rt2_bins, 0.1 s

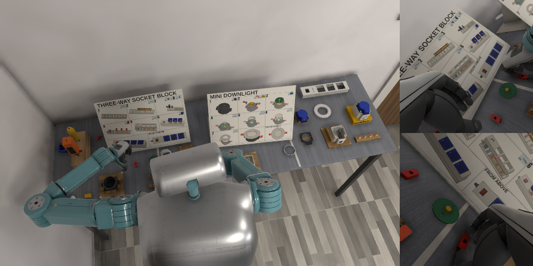R 427 131 -4, 0 0 -100, 99 13 0, 16, tips 17 24 106, 17 66 107, 6 44 74. L 407 302 154, 0 0 -100, -94 34 0, 28, tips 16 -25 125, 21 -68 125, 4 -68 125. Base. Camera -276 -27 1498, 50 -1 -87, -10 -99 -4

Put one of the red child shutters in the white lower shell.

0 128 128 128 128 128 128 255 128 128 128 128 127 128 128 128 128 128 128 128 128 128 128 181 128 128 128 128 128 128 128 128 128 128 128 128
